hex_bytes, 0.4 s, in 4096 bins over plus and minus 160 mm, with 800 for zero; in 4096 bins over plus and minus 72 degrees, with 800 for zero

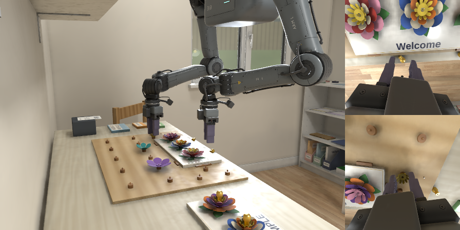R -92 340 1280, 0 100 0, -63 0 78, 30. L 140 318 1092, 0 100 0, -10 0 100, 36. Base. Camera 381, 0 20 98, 100 1 0

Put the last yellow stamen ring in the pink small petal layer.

80080075B800800800B308008008008008008009EF800800800
